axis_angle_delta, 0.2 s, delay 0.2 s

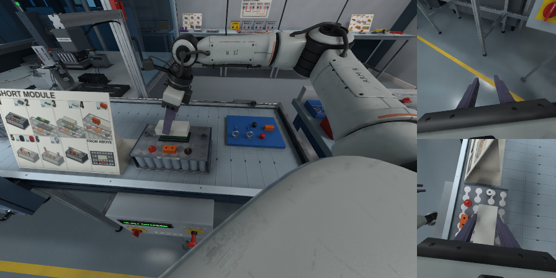R 546 -165 1002, 24 27 -93, 76 -65 0, 55. L 234 359 585, 64 0 -77, 0 -100 0, 44. Base. Head -36 45. Camera 136 -48 1330, 57 -42 -71, -59 -81 0

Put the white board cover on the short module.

right position: 0.0 0.0 -0.3; rotation: -0.05 0.08 -1.00 0.1; gripper: 4.9
left position: 0.0 0.0 0.0
base: 0.0 0.0 0.0
